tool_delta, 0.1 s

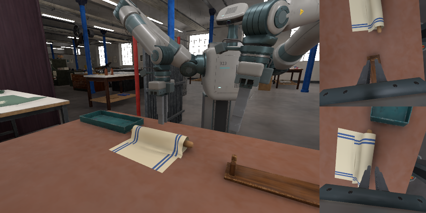R 9 220 629, 0 100 0, 52 0 85, 16. L 204 159 406, -12 99 7, 52 0 86, 16. Base. Camera 310, 0 25 97, 100 2 0

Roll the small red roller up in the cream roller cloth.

R499500500 L498500500500500500500
